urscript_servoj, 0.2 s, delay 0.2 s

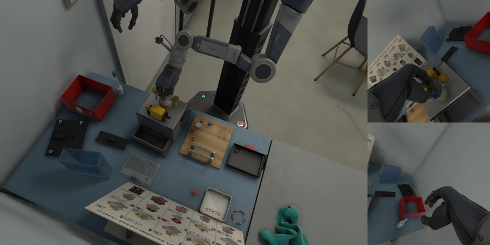R joints 54 13 -49 128 -1 -85 13, 458 -273 410, 25 -6 -97, 93 -25 26, 29, tips 15 24 124, 24 69 126, 7 69 125, -10 40 66, -21 39 60. L joints 2 34 -65 81 -4 -83 70, 483 -37 234, -1 0 -100, -99 -12 0, 8, tips 15 -35 125, 24 -56 125, 6 -59 125, -10 -41 66, -21 -39 59. Torso joints 809. Base. Camera 898 404 1068, -38 -30 -88, -67 74 4
servoj([0.9507, 0.2235, -0.8593, 2.2355, -0.0178, -1.4910, 0.2321]) # right
rq_move(177) # right
set_thumb([0.015, 0.024, 0.124]) # right
set_index([0.024, 0.069, 0.126]) # right
set_middle([0.007, 0.069, 0.125]) # right
set_ring([-0.010, 0.040, 0.066]) # right
set_little([-0.021, 0.039, 0.060]) # right
servoj([0.0294, 0.5933, -1.1416, 1.4116, -0.0681, -1.4457, 1.2258]) # left
rq_move(234) # left
set_thumb([0.015, -0.035, 0.125]) # left
set_index([0.024, -0.056, 0.125]) # left
set_middle([0.006, -0.059, 0.125]) # left
set_ring([-0.010, -0.041, 0.066]) # left
set_little([-0.021, -0.039, 0.059]) # left
set_torso([0.809])
set_base([0.000, 0.000, 0.0000])

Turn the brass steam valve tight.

servoj([0.9494, 0.2263, -0.8590, 2.2335, -0.0174, -1.4914, 0.2339]) # right
set_thumb([0.015, 0.025, 0.124]) # right
set_index([0.024, 0.070, 0.125]) # right
set_middle([0.007, 0.069, 0.126]) # right
set_ring([-0.010, 0.041, 0.066]) # right
servoj([0.4007, 0.6557, -1.3420, 1.4701, 0.5020, -0.9964, 0.2352]) # left
rq_move(255) # left
set_thumb([0.016, -0.047, 0.121]) # left
set_index([0.023, -0.051, 0.123]) # left
set_middle([0.006, -0.053, 0.122]) # left
set_ring([-0.010, -0.041, 0.060]) # left
set_little([-0.020, -0.040, 0.055]) # left
